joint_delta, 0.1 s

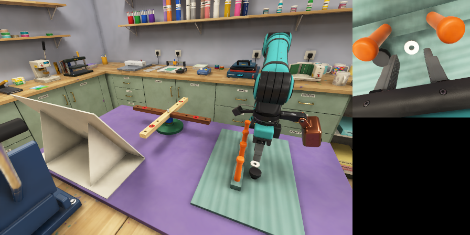R joints -7 12 88 0 79 -92, 779 83 62, 0 0 -100, -99 -15 0, 41. Camera 1284 119 440, -72 -51 -47, -56 83 -5

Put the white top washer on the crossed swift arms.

R500500504500497500500
